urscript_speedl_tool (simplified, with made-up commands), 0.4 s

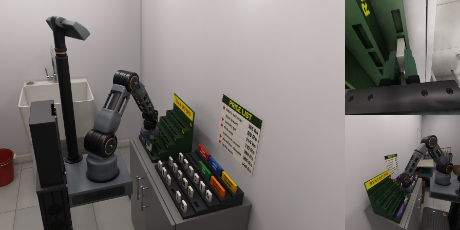R -99 897 1529, 0 100 0, -93 0 -36, 11. Base. Camera 978, 2 42 91, 100 -4 0

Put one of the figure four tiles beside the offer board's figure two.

speedl(in_tool([-0.001, 0.000, 0.008, 0.00, 0.00, 0.00]), a=5)
rq_move(255)
set_base([0.000, 0.000, 0.000])
